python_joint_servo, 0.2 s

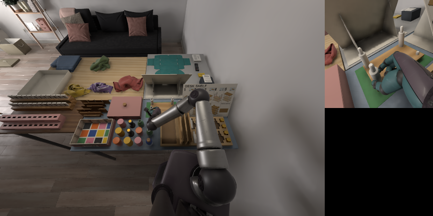R joints -23 86 47 99 30 -77 15, 425 449 68, 34 66 -67, 89 -45 0, 10, tips 15 29 124, 16 62 125, 6 44 72, -10 40 64, -21 39 58. Torso joints 798. Camera 7 182 869, 49 20 -85, 38 -92 0
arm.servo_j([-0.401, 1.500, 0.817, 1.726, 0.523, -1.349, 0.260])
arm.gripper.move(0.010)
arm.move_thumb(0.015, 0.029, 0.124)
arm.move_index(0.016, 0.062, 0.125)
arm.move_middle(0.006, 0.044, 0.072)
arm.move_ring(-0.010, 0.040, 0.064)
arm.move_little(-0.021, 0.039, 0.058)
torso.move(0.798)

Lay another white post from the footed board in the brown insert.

arm.servo_j([-0.395, 1.478, 0.829, 1.742, 0.539, -1.352, 0.250])
arm.gripper.move(0.000)
arm.move_thumb(0.016, 0.042, 0.120)
arm.move_index(0.017, 0.051, 0.122)
arm.move_middle(0.006, 0.044, 0.069)
arm.move_ring(-0.010, 0.040, 0.061)
arm.move_little(-0.020, 0.040, 0.055)
